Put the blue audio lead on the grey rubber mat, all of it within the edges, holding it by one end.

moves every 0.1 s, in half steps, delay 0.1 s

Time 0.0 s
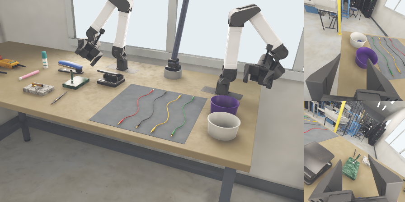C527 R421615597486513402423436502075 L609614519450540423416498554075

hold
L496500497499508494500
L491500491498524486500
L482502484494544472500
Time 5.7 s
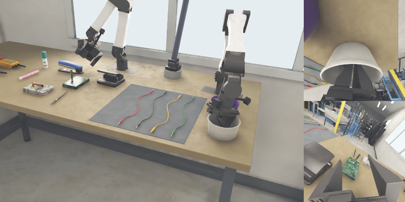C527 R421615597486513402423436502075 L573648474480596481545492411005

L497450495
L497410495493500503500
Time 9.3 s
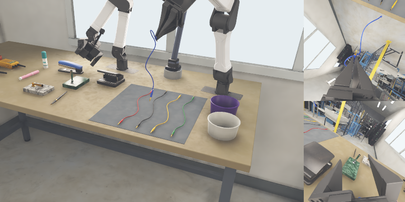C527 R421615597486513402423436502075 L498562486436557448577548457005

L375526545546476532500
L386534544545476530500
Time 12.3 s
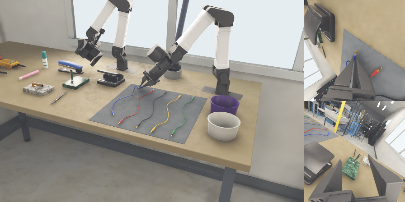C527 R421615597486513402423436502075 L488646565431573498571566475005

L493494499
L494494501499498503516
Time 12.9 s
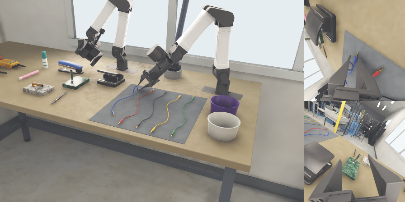C527 R421615597486513402423436502075 L488646566431572498570566474021

L503488496
L510478498499498503510
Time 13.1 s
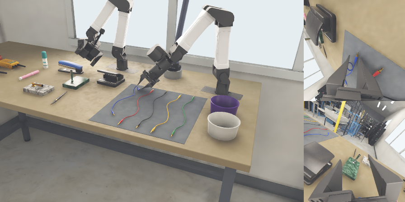C527 R421615597486513402423436502075 L488646566431572498570566474025

L526460494499496503500
L541446490500494500525
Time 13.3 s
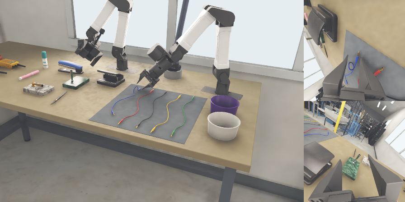C527 R421615597486513402423436502075 L488643566429571497569568474035

L557430480500490496500
L566422471503486492518
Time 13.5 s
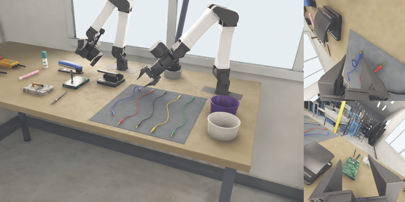C527 R421615597486513402423436502075 L490638566427568497567570474060

L574418461503482488500
L576420454504478485500
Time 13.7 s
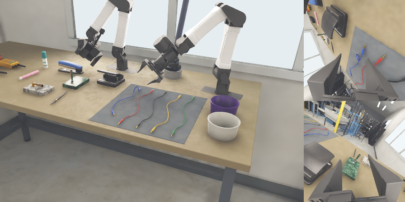C527 R421615597486513402423436502075 L493630563426567494566571476075

L571434454504478485500
L565454459505480482500
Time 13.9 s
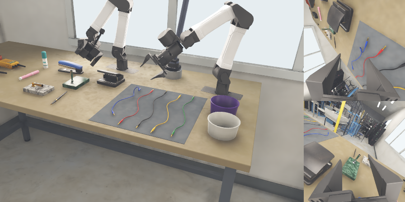C527 R421615597486513402423436502075 L497621559426566490566572480075

L552480474
hold
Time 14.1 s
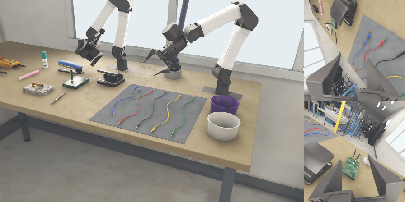C527 R421615597486513402423436502075 L500617555427567487569571484075

L525506497
hold
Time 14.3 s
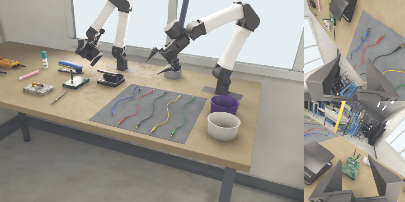C527 R421615597486513402423436502075 L503616554430570486571569485075

hold
hold
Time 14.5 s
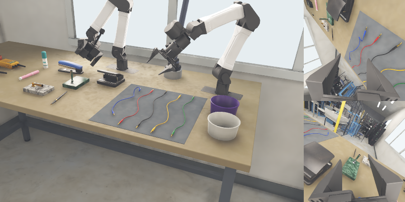C527 R421615597486513402423436502075 L503617554431571486572568486075

hold
hold
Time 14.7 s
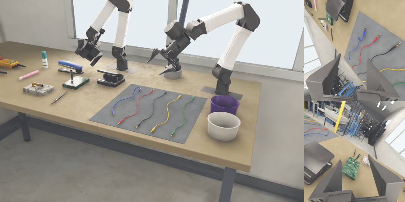C527 R421615597486513402423436502075 L504617554431571486573567486075

hold
hold
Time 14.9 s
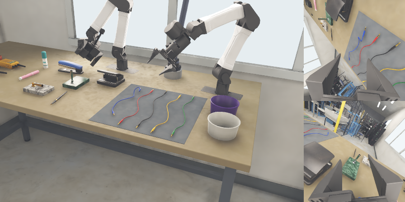C527 R421615597486513402423436502075 L504617554431571486573567486075

hold
hold
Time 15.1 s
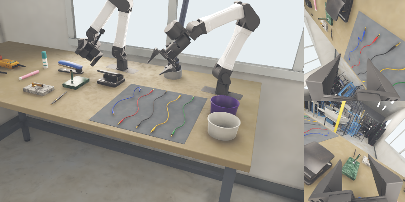C527 R421615597486513402423436502075 L504617554431571486573567486075

hold
hold
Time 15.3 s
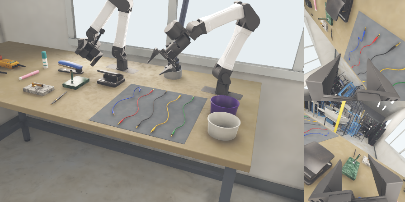C527 R421615597486513402423436502075 L504617554431571486573567486075

hold
hold
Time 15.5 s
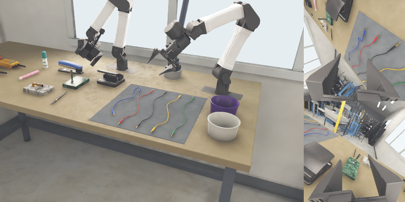C527 R421615597486513402423436502075 L504617554431571486573567486075

hold
hold
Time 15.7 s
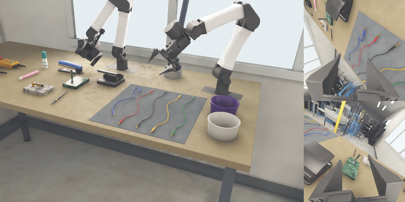C527 R421615597486513402423436502075 L504617554431571486573567486075

hold
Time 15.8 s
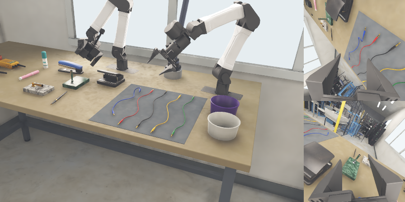C527 R421615597486513402423436502075 L504617554431571486573567486075

hold
hold
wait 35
done
